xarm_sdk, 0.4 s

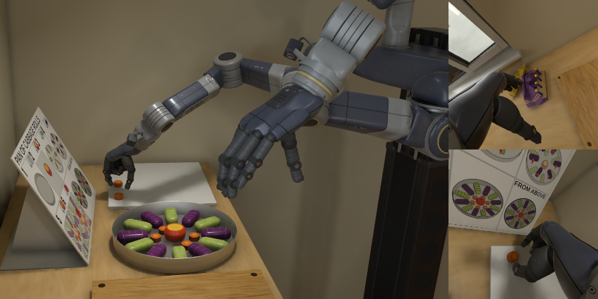R 580 -428 60, 0 0 -100, 72 -70 0, 23, tips 15 21 124, 15 73 126, 6 44 74, -10 40 66, -22 39 60. L 580 379 387, 0 0 -100, -100 0 0, 96, tips 15 12 123, 21 -106 124, 4 -106 125, -13 -107 122, -28 -104 102. Base. Camera 945 1009 675, -41 -85 -32, -91 42 5
right.set_servo_cartesian([579.9, -428.2, 60.2, 179.7, -0.1, 45.8])
right.set_gripper_position(202)
right.move_thumb(14.6, 20.7, 124.0)
right.move_index(15.2, 73.3, 125.6)
right.move_middle(6.4, 43.8, 73.8)
right.move_ring(-9.9, 40.5, 65.9)
right.move_little(-21.6, 39.1, 59.6)
left.set_servo_cartesian([580.2, 379.0, 386.9, 179.9, 0.1, -90.0])
left.set_gripper_position(850)
left.move_thumb(15.1, 12.0, 123.1)
left.move_index(21.1, -105.7, 124.2)
left.move_middle(4.0, -106.2, 125.3)
left.move_ring(-12.5, -106.9, 121.5)
left.move_little(-28.1, -104.4, 102.2)
base.move(0.0, 0.0, 0.0)

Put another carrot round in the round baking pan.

right.set_servo_cartesian([580.7, -429.0, 51.3, 179.7, -0.1, 45.8])
right.set_gripper_position(204)
right.move_thumb(14.7, 20.6, 124.0)
right.move_index(15.2, 73.1, 125.5)
right.move_middle(6.4, 43.7, 73.6)
right.move_ring(-9.9, 40.5, 65.8)
right.move_little(-21.2, 39.2, 59.1)
left.set_servo_cartesian([580.2, 378.9, 386.9, 179.9, 0.1, -90.0])
